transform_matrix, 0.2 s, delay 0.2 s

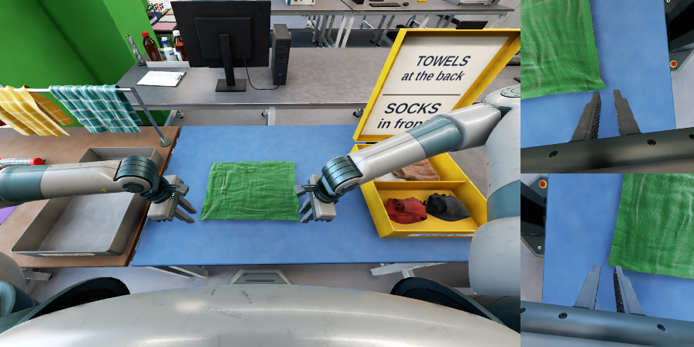R 363 -155 67, 0 14 -99, 100 0 0, 24. L 362 246 67, 0 -17 -99, -100 0 0, 24. Base. Head 0 54. Camera 127 1 656, 58 0 -81, 0 -100 0
right matrix: 0.003 1.000 0.004 0.363 0.991 -0.004 0.136 -0.155 0.136 0.004 -0.991 0.067; gripper: 0.024
left matrix: -0.001 -1.000 -0.001 0.362 -0.985 0.001 -0.172 0.246 0.172 0.000 -0.985 0.067; gripper: 0.024
base: 0.000 0.000 0.000
head: 0.000 0.949

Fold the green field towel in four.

right matrix: 0.000 1.000 0.031 0.374 0.997 -0.002 0.072 -0.147 0.072 0.031 -0.997 0.061; gripper: 0.042
left matrix: -0.004 -1.000 0.024 0.373 -0.996 0.002 -0.087 0.232 0.087 -0.024 -0.996 0.061; gripper: 0.042
